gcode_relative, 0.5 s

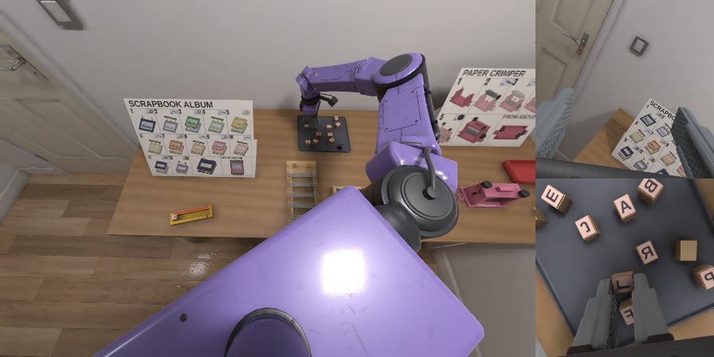R 489 -527 854, -23 -19 -95, -62 78 -1, 19. L 331 435 1260, 96 -27 -7, -23 -92 32, 94. Base. Head -33 64. Camera 103 -34 1527, 36 -24 -90, -54 -84 0

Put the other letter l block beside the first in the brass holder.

T1 G91 G1 X-47.1 Y79.4 Z19.6 A0.7 B-13.3 C28.5 S16.3
